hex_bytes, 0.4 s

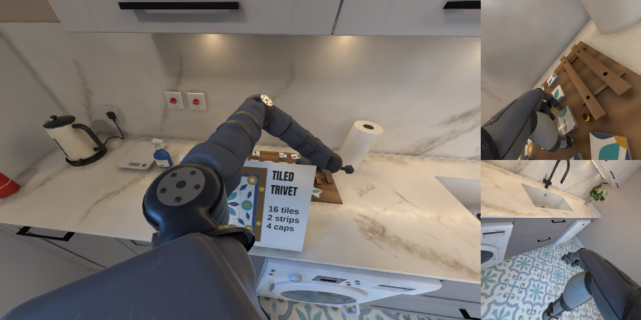R 521 323 -330, 0 100 0, 91 0 41, 96, tips 15 -12 123, 21 106 124, 4 106 125, -13 107 122, -28 104 102. L 288 576 501, -21 98 2, -7 0 -100, 35, tips 15 -12 125, 15 -81 125, 6 -43 74, -10 -40 66, -22 -39 59. Base. Head 66 43. Camera 601, 0 68 73, 100 0 0

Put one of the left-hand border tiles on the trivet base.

8008008008008008000008008008008008008008008008008008008008008008007FE7F5822800800800ACE8087CE7FF7FE8267FF800800800800800800800800800800800800800800
